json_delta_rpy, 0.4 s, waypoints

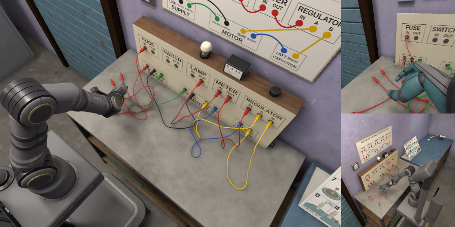R 463 113 912, 4 65 -76, 100 -7 -1, 16, tips 13 20 104, 13 59 105, 5 37 62. Base. Camera 144 -451 1739, 39 32 -86, 62 -78 0

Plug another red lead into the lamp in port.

{"arm": {"position": {"x": -47.9, "y": 85.0, "z": -37.7}, "rotation": {"roll": 1.1, "pitch": -0.2, "yaw": 31.8}, "grip": 0.20, "thumb": {"thumb_x": 0.0, "thumb_y": 0.1, "thumb_z": 0.0}, "index": {"index_x": -0.6, "index_y": -0.6, "index_z": -0.1}, "middle": {"middle_x": -0.1, "middle_y": -0.8, "middle_z": -0.6}}, "base": {"forward": 0.0, "left": 0.3, "turn_left": 0.0}}
